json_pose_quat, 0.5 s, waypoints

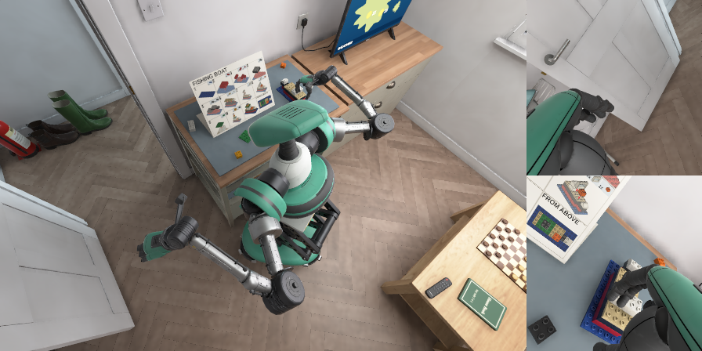R 271 -492 136, 1 0 -100, 95 -30 1, 52, tips 15 13 124, 24 80 126, 6 81 126, -10 40 66, -21 39 60. L 244 500 266, 0 1 -100, -77 -64 0, 96, tips 15 12 123, 21 -106 124, 4 -106 125, -13 -107 122, -28 -104 102. Base. Camera -73 468 1054, 23 -41 -88, -83 -56 4
{"right": {"position": [0.271, -0.492, 0.136], "rotation": [0.006, 0.808, 0.590, 0.004], "gripper": 0.052, "thumb": [0.015, 0.013, 0.124], "index": [0.024, 0.080, 0.126], "middle": [0.006, 0.081, 0.126], "ring": [-0.010, 0.040, 0.066], "little": [-0.021, 0.039, 0.060]}, "left": {"position": [0.244, 0.500, 0.266], "rotation": [0.003, -0.905, 0.426, 0.001], "gripper": 0.096, "thumb": [0.015, 0.012, 0.123], "index": [0.021, -0.106, 0.124], "middle": [0.004, -0.106, 0.125], "ring": [-0.013, -0.107, 0.122], "little": [-0.028, -0.104, 0.102]}, "base": [0.000, 0.000, 0.000]}

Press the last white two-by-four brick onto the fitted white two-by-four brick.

{"right": {"position": [0.274, -0.486, 0.139], "rotation": [-0.004, 0.805, 0.593, 0.000], "gripper": 0.081, "thumb": [0.015, -0.001, 0.124], "index": [0.024, 0.095, 0.126], "middle": [0.006, 0.095, 0.126]}, "left": {"position": [0.245, 0.500, 0.265], "rotation": [0.004, -0.905, 0.426, 0.001]}}
